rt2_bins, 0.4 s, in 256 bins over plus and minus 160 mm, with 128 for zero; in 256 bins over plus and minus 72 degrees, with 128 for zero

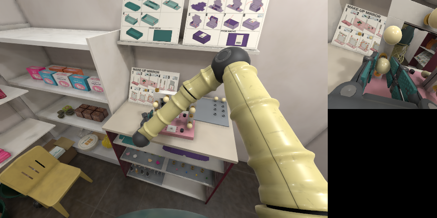R 747 96 129, 97 -18 -18, -18 -98 0, 32. Base. Camera 136 4 676, 78 4 -63, 5 -100 0

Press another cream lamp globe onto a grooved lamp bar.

0 131 128 128 128 128 128 255 128 128 128
